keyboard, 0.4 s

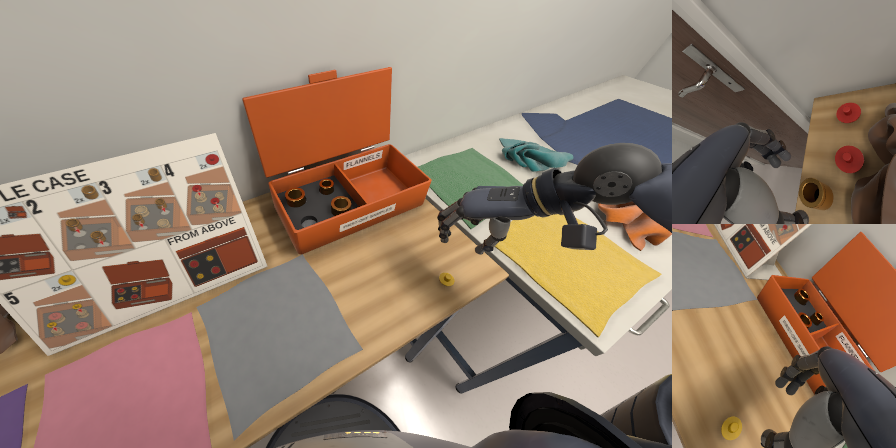R 241 400 293, 0 100 1, -85 0 52, 47, tips 15 16 125, 24 78 126, 6 78 126, -10 40 66, -21 39 60. L -763 432 25, 0 100 0, 91 0 -41, 56, tips 15 -11 124, 24 -82 125, 7 -82 125, -10 -40 66, -22 -39 59. Base. Head -8 50. Camera 1384, 0 77 64, 100 0 0

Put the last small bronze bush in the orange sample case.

R> x1 L> a1 f27 q6
